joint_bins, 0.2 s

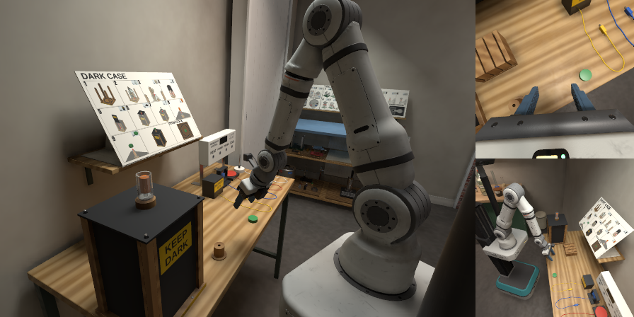R joints -1 24 141 -3 -15 2, 497 8 145, 49 2 -87, 3 -100 -1, 61. Torso joints 508. Base. Camera -82 526 586, 73 -60 -34, -62 -78 4

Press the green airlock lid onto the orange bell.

145 152 120 129 111 128 141 128 128 128 128
